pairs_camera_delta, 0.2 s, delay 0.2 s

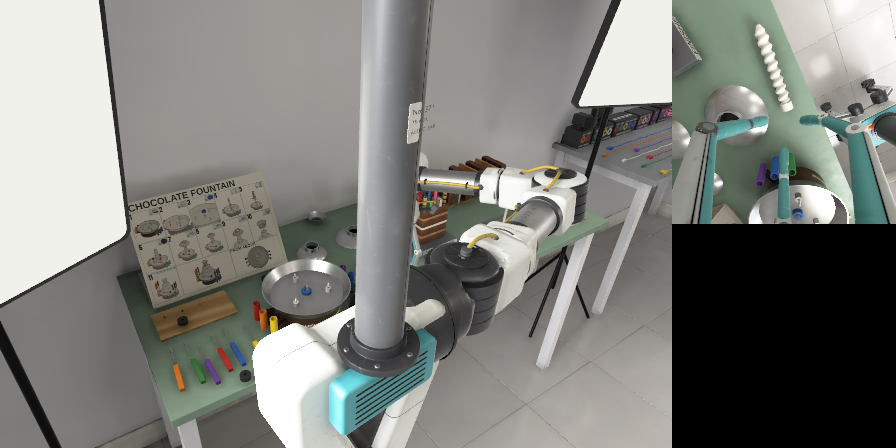R 173 109 1334, -3 86 51, -41 46 -79, 55, tips 0 -34 200, 30 17 200, -29 17 200. Base. Camera 907, 1 -85 -52

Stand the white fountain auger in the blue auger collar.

position x=+88 y=+23 z=+39 rotation rx=+1.6 ry=-36.0 rz=-23.2 grip=+1 thumb thumb_x=+0 thumb_y=+0 thumb_z=+0 index index_x=+0 index_y=+0 index_z=+0 middle middle_x=+0 middle_y=+0 middle_z=+0 | base forward=+0 left=+0 turn_left=+0.0
